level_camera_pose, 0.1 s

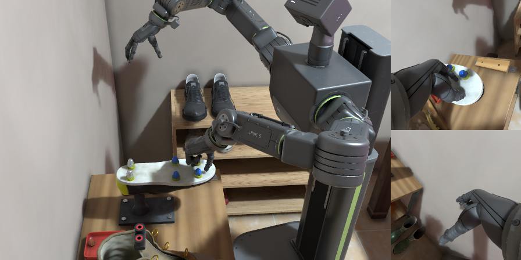R -163 654 1293, 0 100 0, -96 0 -28, 81, tips 13 -10 103, 18 89 104, 3 90 105, -11 90 102, -24 88 86. L 13 787 911, 0 100 -1, 89 -1 -45, 16, tips 12 -19 105, 13 -59 106, 6 -37 62, -8 -34 55, -18 -33 50. Base. Camera 963, 0 59 81, 100 0 0
R459664573500600500404500472081t500500500i500500500m500500500r500500500l500500500 L503697478500600499589499455016t500500500i500500500m500500500r500500500l500500500 B500500500

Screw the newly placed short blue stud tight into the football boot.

L497697470500600500589500455016i500501500m500500499r500500499l501500499
